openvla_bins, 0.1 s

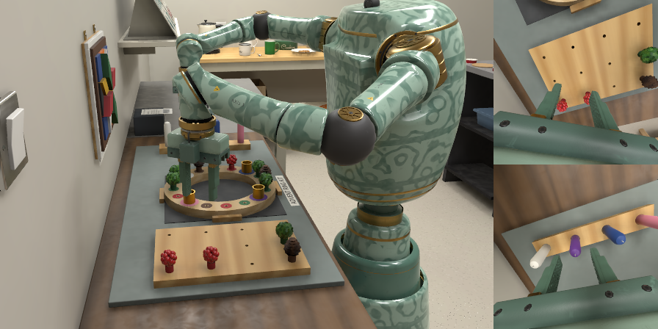R -178 -164 1578, 0 93 36, 100 -3 7, 48. L -93 54 966, 0 93 37, 92 15 -36, 48. Base. Camera 557, 0 -93 -36

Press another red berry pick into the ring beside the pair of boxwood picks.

128 128 128 128 128 128 112 133 142 118 127 125 127 111 128 128 128
